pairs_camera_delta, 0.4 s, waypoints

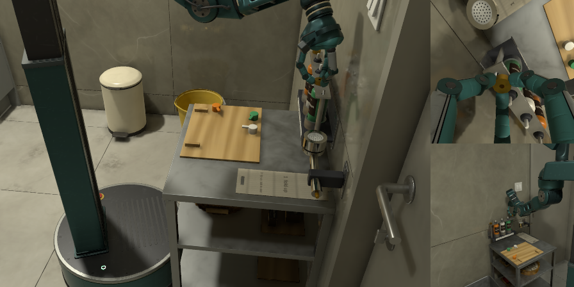R 264 -164 1074, 10 81 58, -38 -51 77, 18, tips 0 -18 152, 16 9 151, -14 8 152. Base. Camera 773, 1 -80 -60

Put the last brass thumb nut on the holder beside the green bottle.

position x=+15 y=+7 z=-4 rotation rx=+0.6 ry=-0.9 rz=+1.2 grip=-15 thumb thumb_x=+0 thumb_y=+15 thumb_z=-8 index index_x=-17 index_y=-11 index_z=-10 middle middle_x=+18 middle_y=-12 middle_z=-11 | base forward=+0 left=+0 turn_left=+0.0
